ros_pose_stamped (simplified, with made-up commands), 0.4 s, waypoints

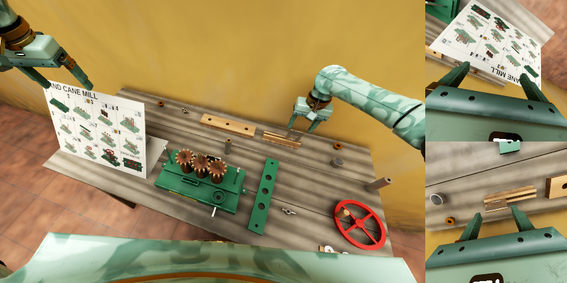R 562 -313 119, -2 -1 -100, 27 96 -2, 65. L 484 426 340, 15 1 -99, -1 100 1, 110. Base. Camera 125 5 622, 57 4 -82, 6 -100 0
right_pose: {position: {x: 0.5616, y: -0.3134, z: 0.1191}, orientation: {x: -0.135, y: -0.991, z: 0.008, w: 0.007}}
right_gripper: {position: 0.0653}
left_pose: {position: {x: 0.4835, y: 0.4256, z: 0.3400}, orientation: {x: -0.003, y: 0.997, z: 0.004, w: 0.074}}
left_gripper: {position: 0.1100}
base: {forward: 0.0000, left: 0.0000, turn_left: 0.000}

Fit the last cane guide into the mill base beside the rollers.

right_pose: {position: {x: 0.5586, y: -0.3101, z: 0.0859}, orientation: {x: -0.142, y: -0.990, z: 0.005, w: 0.008}}
left_pose: {position: {x: 0.4835, y: 0.4255, z: 0.3400}, orientation: {x: -0.003, y: 0.997, z: 0.004, w: 0.074}}
